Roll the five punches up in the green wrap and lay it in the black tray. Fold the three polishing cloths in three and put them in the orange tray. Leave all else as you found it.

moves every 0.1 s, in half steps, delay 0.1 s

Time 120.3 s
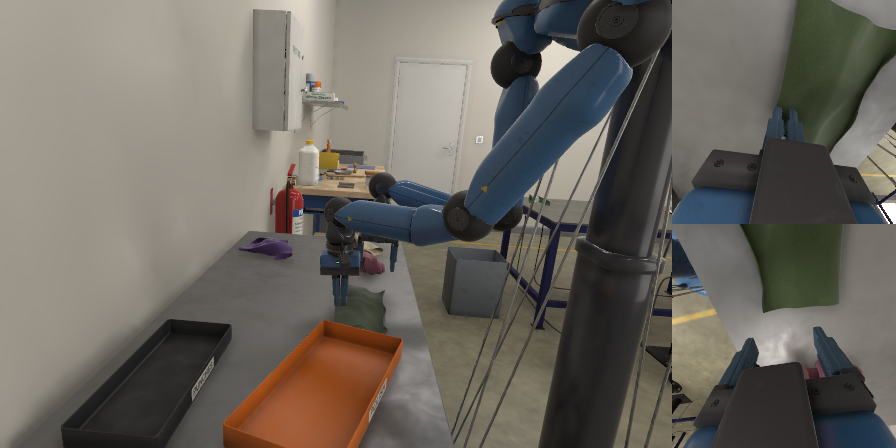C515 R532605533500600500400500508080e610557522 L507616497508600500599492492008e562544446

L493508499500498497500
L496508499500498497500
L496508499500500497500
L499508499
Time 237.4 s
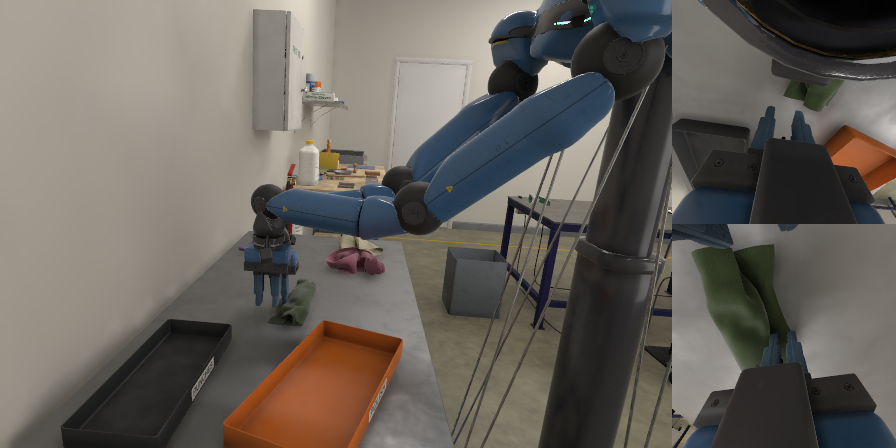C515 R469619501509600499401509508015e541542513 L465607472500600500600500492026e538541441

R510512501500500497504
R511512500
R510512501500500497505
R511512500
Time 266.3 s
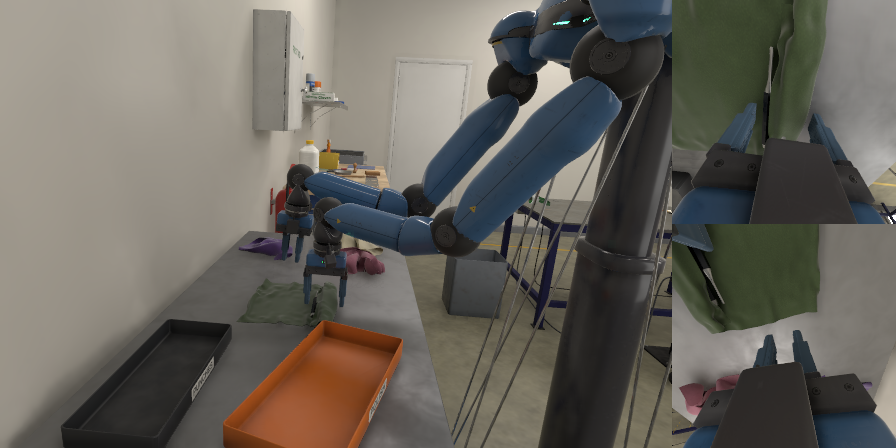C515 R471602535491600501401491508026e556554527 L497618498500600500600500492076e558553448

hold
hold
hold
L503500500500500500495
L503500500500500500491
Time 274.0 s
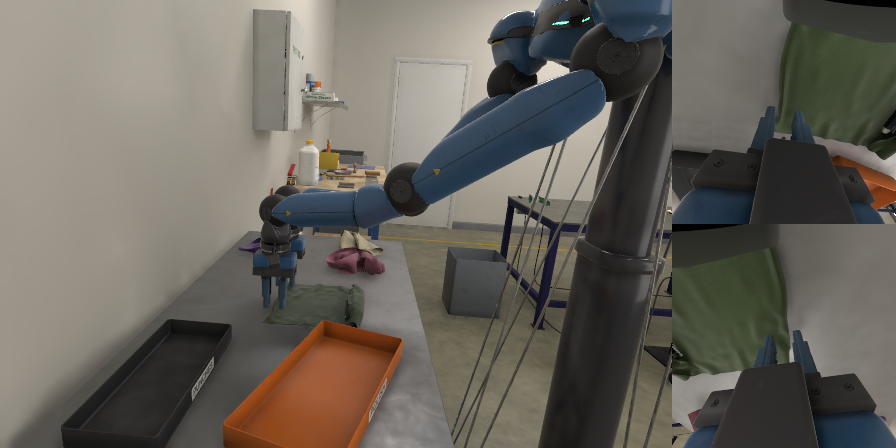C515 R470616520500600500400500509026e550550521 L467615486501600500600499492026e534532450

R503516500 L499514501
R500508500 L500508500
R500502500
hold
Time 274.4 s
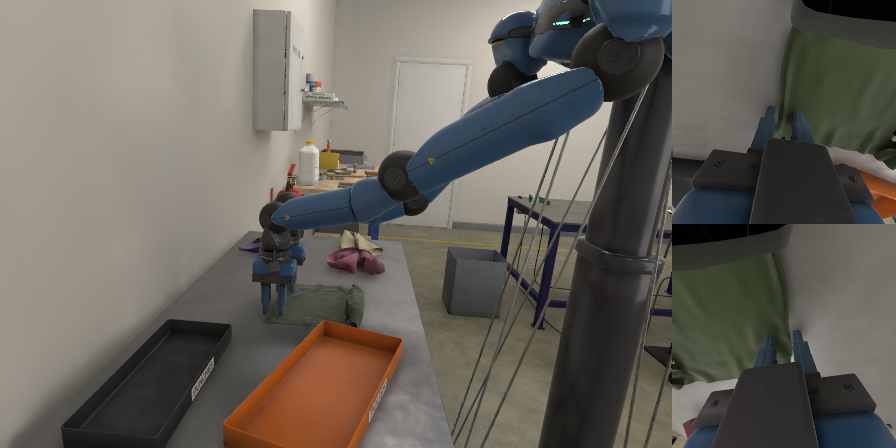C515 R470619520500600500400500509026e549550521 L467619486500600500600500492026e531528451

hold
hold
hold
R500502500 L500502500
R500504500 L500504500
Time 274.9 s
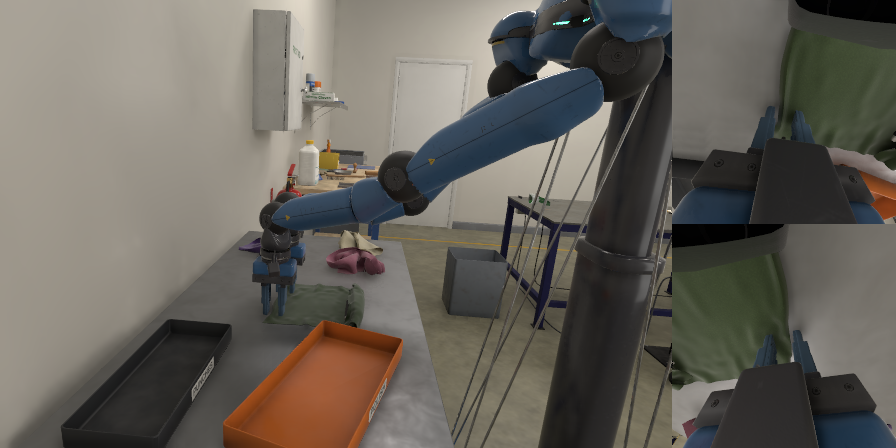C515 R470619520500600500400500509026e549550521 L467619486500600500600500492026e531528451

R500504500 L499504501
R500506500 L500506500
hold
hold
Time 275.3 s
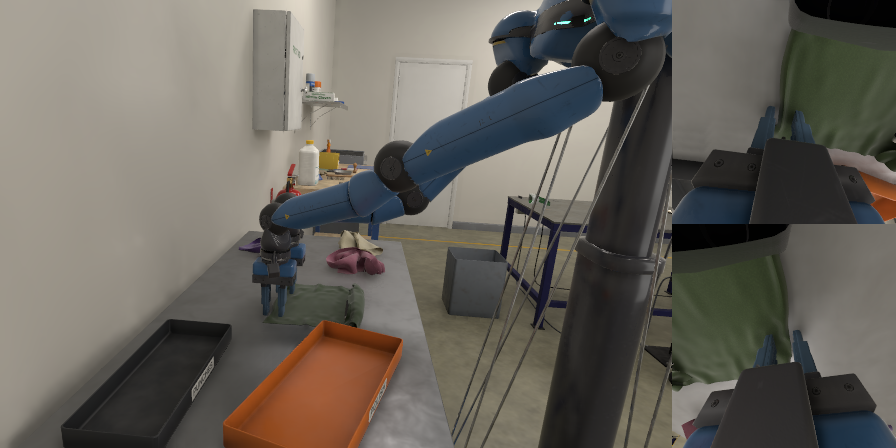C515 R470620520500600500400500509026e549550521 L467620486500600500600500492026e529524452

R500506500499500499496 L500506500500500500496
R503506500 L503506500
R504506501500500500492 L504506499500500500492
R506506500 L504506499
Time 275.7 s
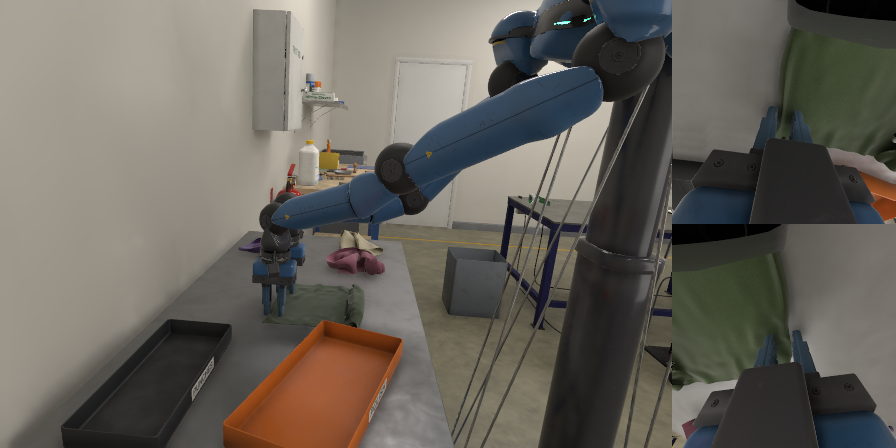C515 R470620520500600500400500509019e549550521 L467620486500600500600500492019e529525452

R504506499500500500496 L504508499500500500495
R506506500 L506506500
R504506501500500500496 L506506500500500500497
R504506501 L506508500
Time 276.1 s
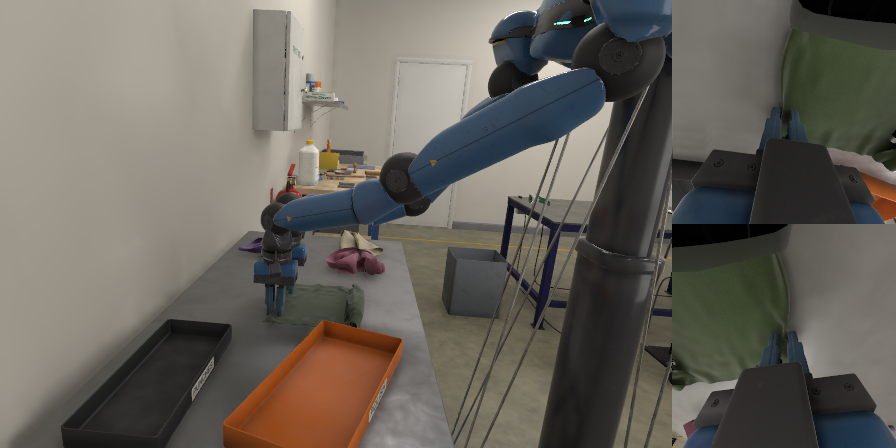C515 R471620520500600500400500508011e550551521 L468620486500600500600500492011e532529451

R506506500500500500497 L504508499500500500497
L507508498
R506508500500500500497 L507508498499500499497
L507508498
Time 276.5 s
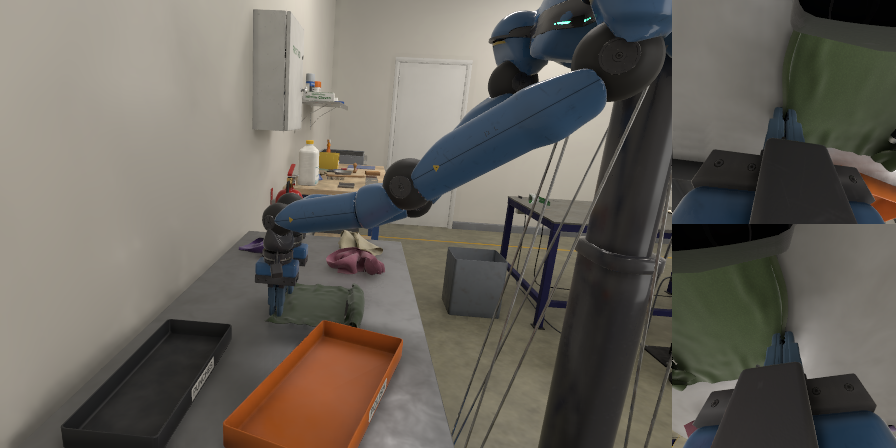C515 R472620519499600500400499509002e551552521 L469620486500600500600500492002e534532450

R506506500 L506506497
L506506497
R504508501 L506508497
R504506501
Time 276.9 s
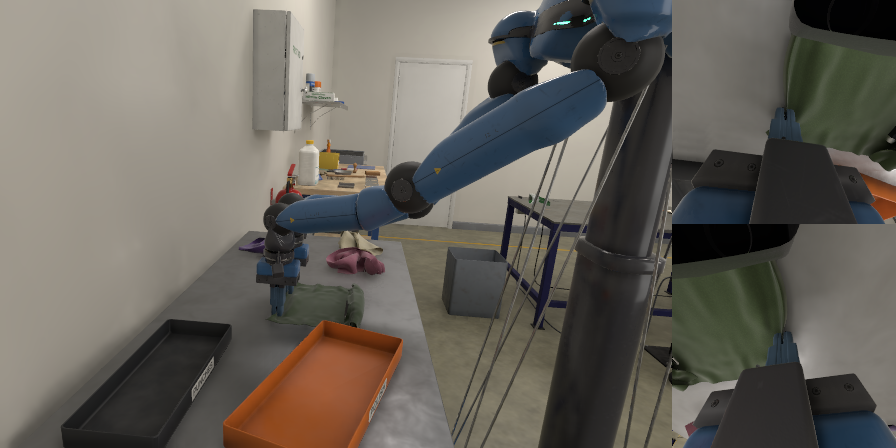C515 R472620519499600500400499509002e552552521 L469620486500600500600500492002e534533450

hold
L503506497
R501508501
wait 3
R504502501 L503502497499500501500
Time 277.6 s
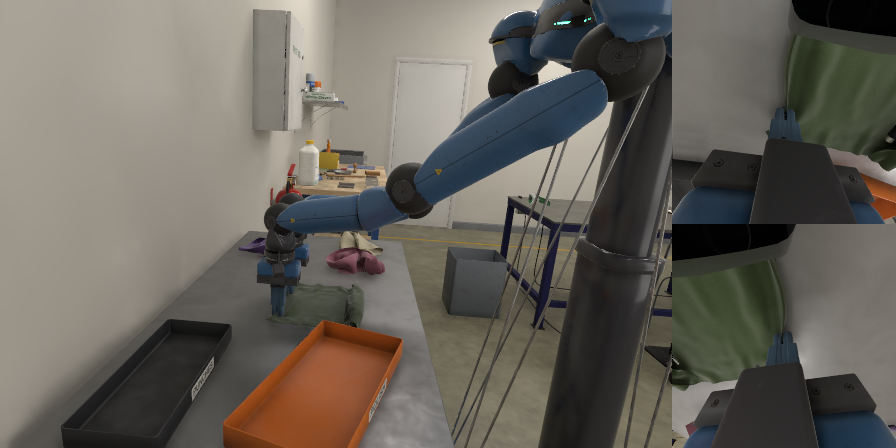C515 R472620519499600500400499509002e552552521 L469620486500600500600500492002e535533450

R504498501 L503498497500500503500
R504488501501500504500 L504488499501500504500
R507478501502498507500 L508478497500500506500
R510470498502498507500 L511472497499500507500
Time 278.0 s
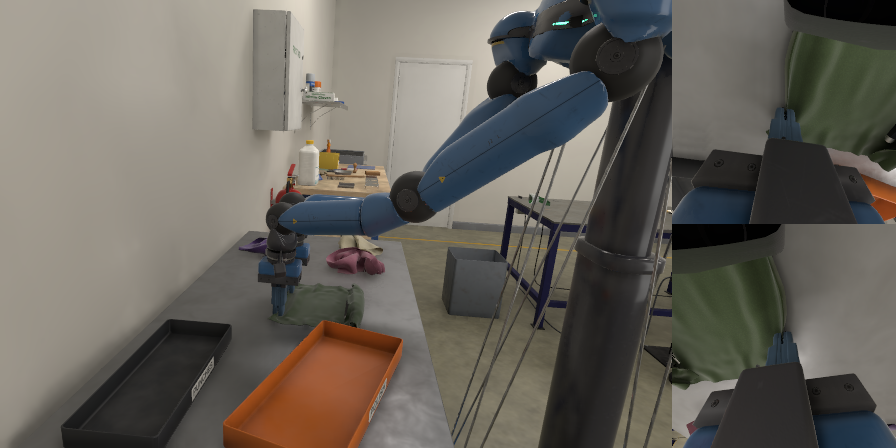C515 R473619519498600500400498509002e554553521 L470619486498600500600502491002e538538448

R513468498502500507500 L513468498500498508500
R516464498502500510500 L516462498502498510500
R521458498500500511500 L521458498502500513500
R530450498502500513500 L530452498500500514500
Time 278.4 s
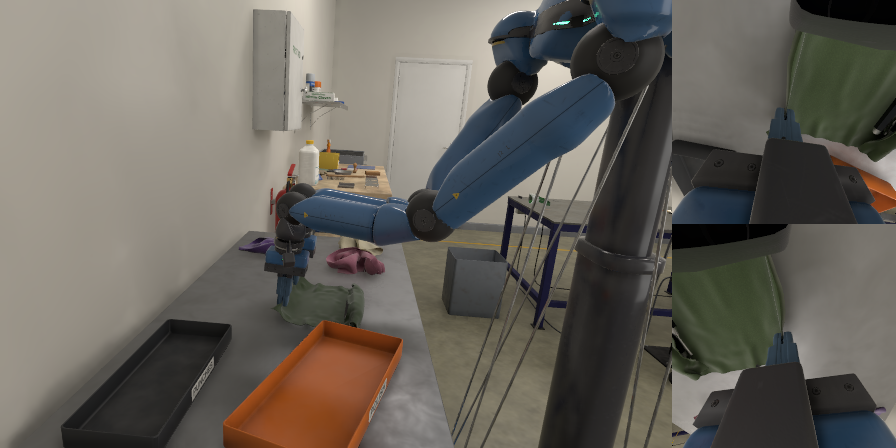C515 R476610519491600501401491508002e563558521 L473610485490600501599510492002e549549444

R538446498502500516500 L540448496499500516500
R541450498500500517500 L544448498500500517500
R544454498502500516500 L545454496502500516500
R547462498502500516500 L545462496500500514500
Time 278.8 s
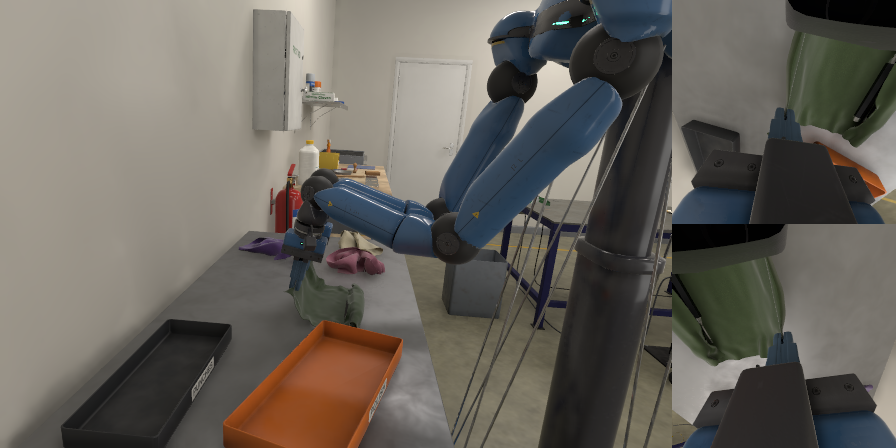C515 R484599518479598502403479508002e575564521 L481599485478598502597522492002e561557440

R548468496502500513500 L548468496500500514500
R551472496502500513500 L551472496500500514500
R552474495502500513500 L554476496500500511500
R554480496500500511500 L555480497500500511500
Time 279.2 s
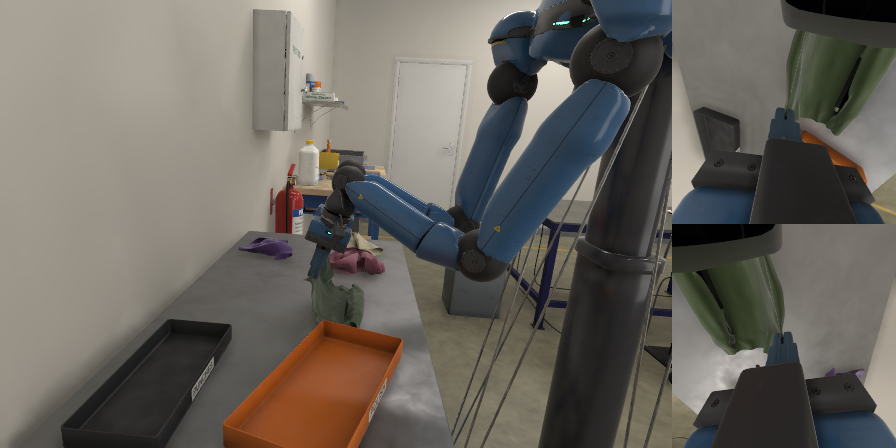C515 R494593518470595503405470507002e585567521 L491593484469595503595531492002e570561436

R555488497500500508500 L557488496500500511500
R557498496500500508500 L558498495500500508500
R558506495500500508500 L558506495500500506500
R559512496502500507500 L557512496500500506500
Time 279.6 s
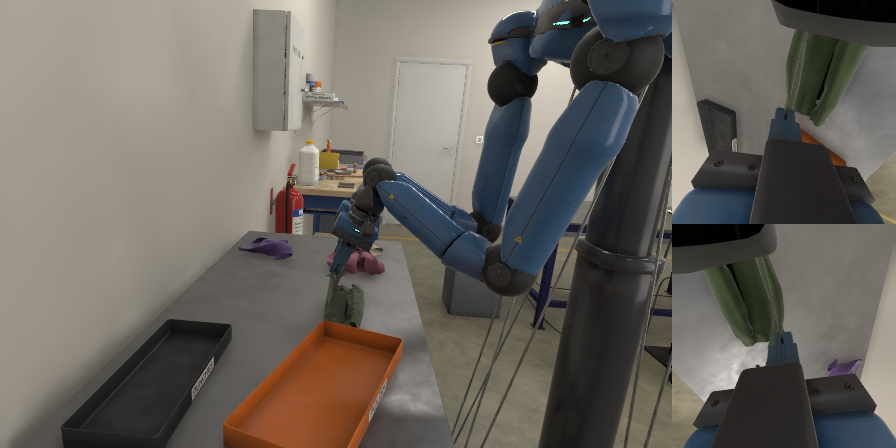C515 R506590517463593503408463507002e600568522 L503590483461592503592539493002e580565431

R559516496502500507500 L558518497500500506500
R557520496500500506500 L557520496500500506500
R554524496499500504500 L552522495500500506500
R548526496500500503500 L548526496501500504500
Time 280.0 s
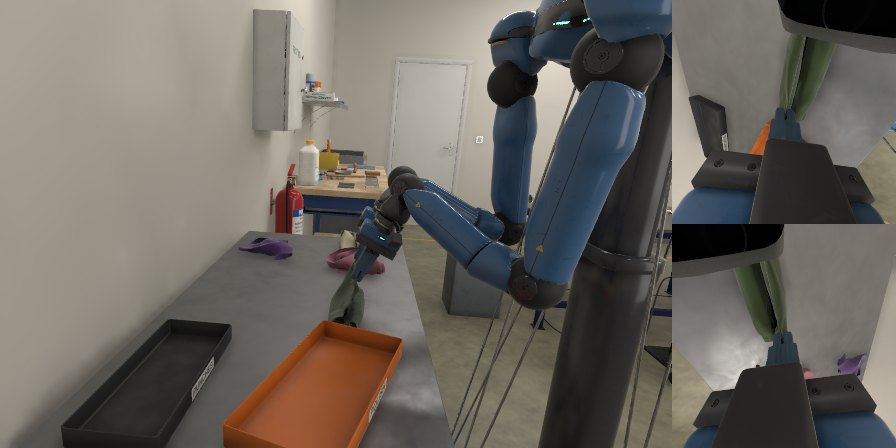C515 R519593516458591504410458507002e617568524 L516593482457590503590543493002e590568424

R545528496501500504500 L545530496500500503500
R542534496 L542534496500500503500
R541536498500500503500 L540538496500500503500
R535536498500500503500 L535536498500500503500
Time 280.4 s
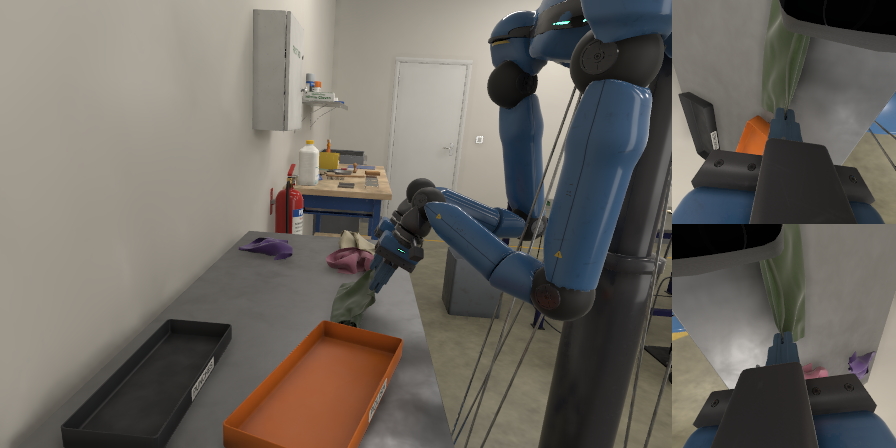C515 R529600515456590504411455507002e631564528 L526600481455589503589545493002e597569416

R530534498500500503500 L531534499
R525532499500500503500 L527532498500500503500
R523530500499500504500 L521530498
R521530498 L520530497500502503500
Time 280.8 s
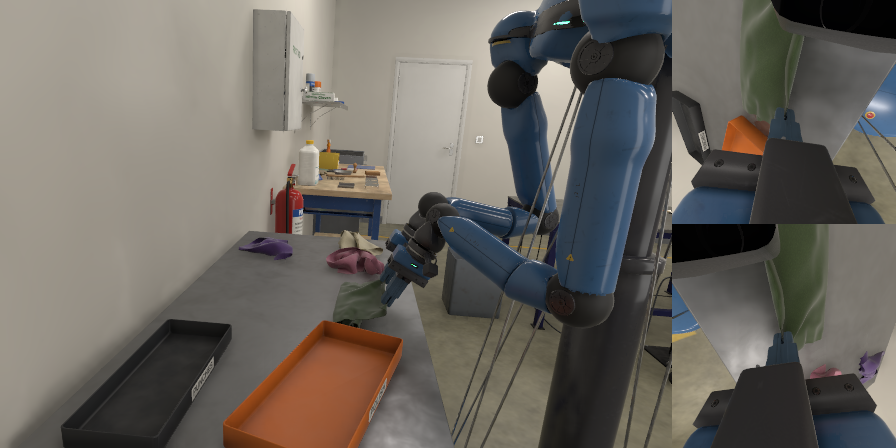C515 R536608514454589504412453507002e642560532 L534608480452588503588548493002e601568410

R520528497500500503500 L518530498
R517526500501500504500 L516526498500500503500
R514524500 L514522500
R510516498 L511516500501500501500
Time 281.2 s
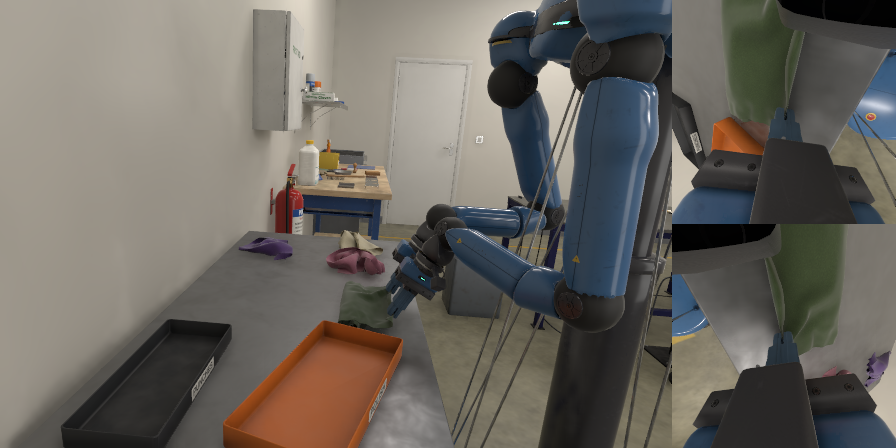C515 R540613514452587504413451507002e645558535 L537614480451587503587549493002e602568407

R506510500 L507512498
R503506500
hold
hold
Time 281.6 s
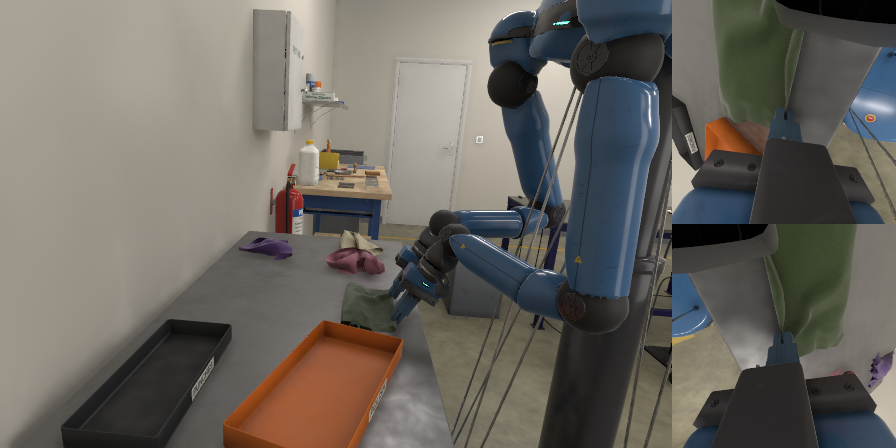C515 R541616514451587504413451507002e646557536 L539617480450587504586550493002e602568406

hold
R506502500500500494500 L506502500498500493500
R510504498498500484500 L511504500498500484500
R514506500498500476500 L514506500498500476500
